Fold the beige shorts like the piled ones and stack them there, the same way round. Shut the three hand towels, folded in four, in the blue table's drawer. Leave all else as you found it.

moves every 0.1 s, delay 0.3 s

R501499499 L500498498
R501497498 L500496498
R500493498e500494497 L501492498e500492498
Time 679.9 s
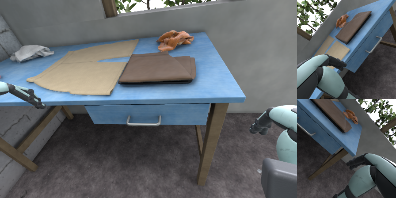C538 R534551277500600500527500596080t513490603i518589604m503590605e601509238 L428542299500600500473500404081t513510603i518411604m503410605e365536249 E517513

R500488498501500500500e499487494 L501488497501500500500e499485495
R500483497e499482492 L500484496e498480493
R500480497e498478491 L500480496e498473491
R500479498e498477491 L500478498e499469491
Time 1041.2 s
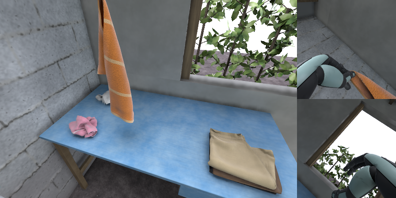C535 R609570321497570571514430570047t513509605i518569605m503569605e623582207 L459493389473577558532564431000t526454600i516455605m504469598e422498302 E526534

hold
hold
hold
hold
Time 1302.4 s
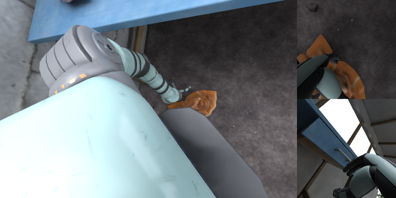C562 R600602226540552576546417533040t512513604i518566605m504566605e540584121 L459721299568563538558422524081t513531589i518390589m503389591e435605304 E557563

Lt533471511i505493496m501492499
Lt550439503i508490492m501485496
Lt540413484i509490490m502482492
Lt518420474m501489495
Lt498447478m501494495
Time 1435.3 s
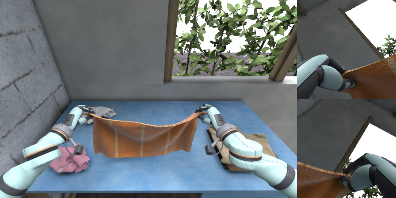C533 R548588358467554577501418558000t514537603i517546605m501545605e615594260 L443588359535554576499582442000t513467605i518458606m502456607e388608256 E500532

hold
hold
hold
hold
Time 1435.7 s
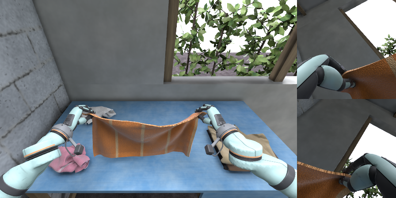C533 R548588358467554577501418558000t514537603i517546605m501545605e615594260 L443588359535554576499582442000t513467605i518458606m502456607e388608256 E500532

hold
hold
hold
hold
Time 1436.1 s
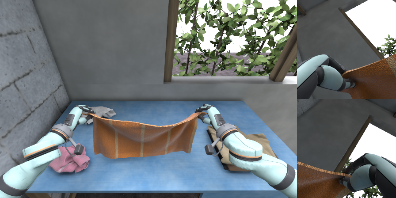C533 R548588358467554577501418558000t514537603i517546605m501545605e615594260 L443588359535554576499582442000t513467605i518458606m502456607e388608256 E500532

hold
B496500500
B486501500
B473502500
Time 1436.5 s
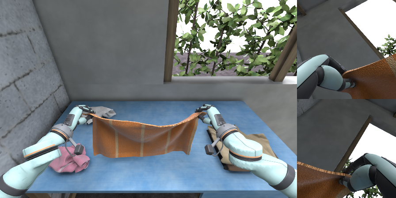C533 R548588358467554577501418558000t514537603i517546605m501545605e615594260 L443588359535554576499582442000t513467605i518458606m502456607e388608256 E500532

B460502501
B449503501
B443504501
B442503501
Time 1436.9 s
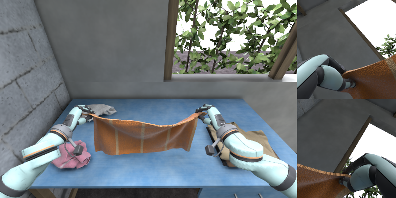C533 R547588356467555577501419558000t514537603i517546605m501545605e615594256 L443588358535555576499581442000t513467605i518458606m502456607e388608252 E500532

B444503501
B451503501
B462502501
B475502501
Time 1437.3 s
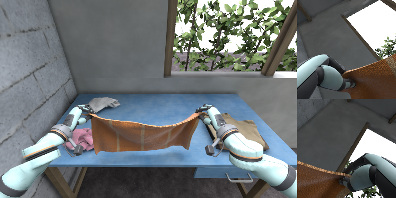C533 R548587358467554577501418557000t514537603i517546605m501545605e615594262 L443587360535554577499582443000t513467605i518458606m502456607e388609257 E500532

B488501500
hold
hold
hold
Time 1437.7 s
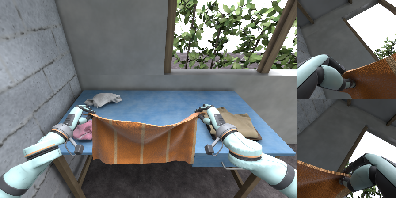C533 R548587359467554577501418557000t514537603i517546605m501545605e615594263 L443587360535554577499582443000t513467605i518458606m502456607e389609259 E500532

hold
hold
hold
hold
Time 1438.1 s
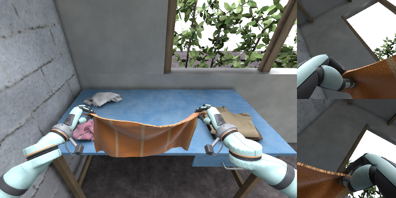C533 R547588358467555577501419558000t514537603i517546605m501545605e615594259 L443588359535554576499582442000t513467605i518458606m502456607e388608255 E500532

hold
hold
hold
R500502498e495513497 L500502498e503507500
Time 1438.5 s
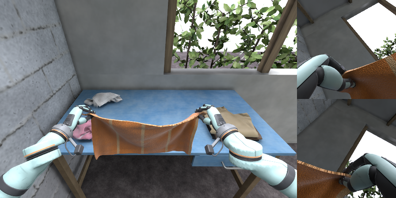C533 R548588358467554577501418558000t514537603i517546605m501545605e615594260 L443588360535554576499582442000t513467605i518458606m502456607e388608256 E500532

R500509498e488532494 L500509498e507517499
R500517499e484543494 L500517499e509526500
R500523500e483546494 L500523500500500500500e509531499
R500524500e485543495 L500524500e508530499
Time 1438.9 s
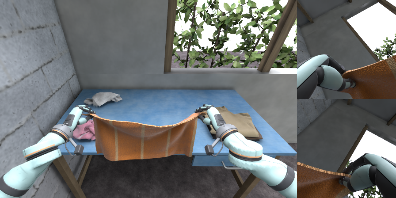C533 R547588357467555577501419558000t514537603i517546605m501545605e612599258 L443588359535554576499582442000t513467605i518458606m502456607e390610255 E500532

R500522499e488538496 L500521499e506528500
R500520499e490534498 L500519499e505527501
R500518498e491532499 L500518498e504526501
R500516498e491531500 L499517498e503525502
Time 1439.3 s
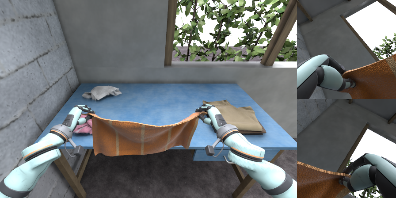C535 R547589354467555577501419558000t514537603i517546605m501545605e606607252 L443589355535555576499581442000t513467605i518458606m502456607e393613250 E500532

R500517499e490532501 L500517499e504525502
R500515499e490531501 L500515499e504525503
R500509498e491528504 L500509498e503523505
R500502498e491518503 L500501498501500500500e503514504
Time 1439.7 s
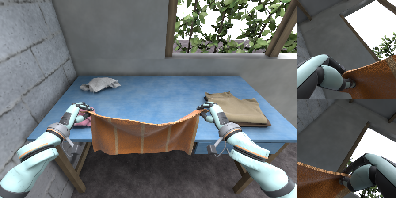C537 R547588349467555577501419558000t514537603i517546605m501545605e602611247 L443588351535555576499581442000t513467605i518458606m502456607e395614246 E500532

R500497498e494507501 L500497498
hold
hold
hold
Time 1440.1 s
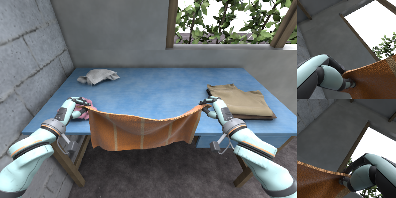C538 R547584346467554577501418558000t514537603i517546605m501545605e599613244 L443584347535554576499582442000t513467605i518458606m502456607e395614244 E500532

hold
hold
hold
hold
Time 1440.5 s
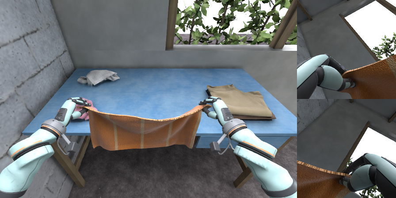C538 R547584346467554577501418558000t514537603i517546605m501545605e599613245 L443584348535554577499582443000t513467605i518458606m502456607e396615244 E500532

hold
R502504501 L499503502
R505509504 L498509506
R507513508 L498513510500501500500
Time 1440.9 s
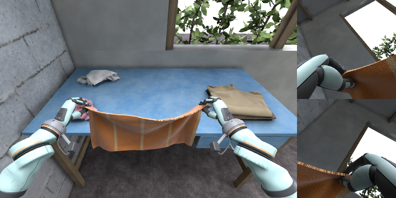C538 R547584346467554577501418558000t514537603i517546605m501545605e599613245 L443584348535554577499582443000t513467605i518458606m502456607e396615244 E500532

R508515511501501500500 L498515513
R505513514500501500500 L498513515499501500500
R501511516 L500511517
R500509518498500500500 L500510519498500500500
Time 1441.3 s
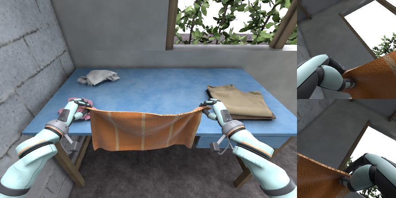C538 R550590350467554578501418557000t514537603i517546605m501545605e598614243 L442590352536554576499582443000t513467605i518458606m502456607e396615245 E500532

R501508520 L500508520
R501507522498500500500 L500506521499500500500
R500506522 L500506522498500500500
R500506522498501500500 L500506522
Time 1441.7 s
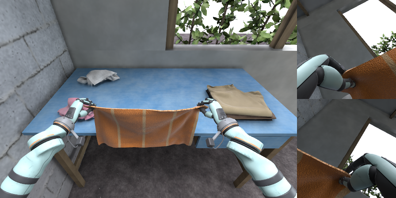C538 R551595358467555577501419559000t514537603i517546605m501545605e597613249 L442595361536556575499580441000t513467605i518458606m502456607e397613251 E500532

R500506522 L500507522498499501500
R501506522498500500500 L500507521
R501507521498500500500 L500507520498500500500
R501508520497500500500 L500507521497500500500
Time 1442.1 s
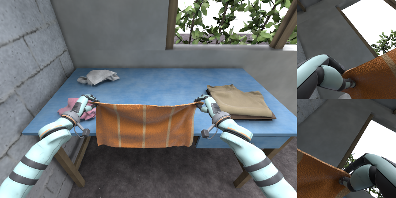C538 R551599369468557575502421561000t514537603i517546605m501545605e594611257 L443599372536558573499579438000t513467605i518458606m502456607e399611260 E500532

R500508520 L500508521
R500507521498500500500 L500507520498500500500
R500507521497500500500 L500507520497500500500
R501506520497500499500 L500507521497500500500
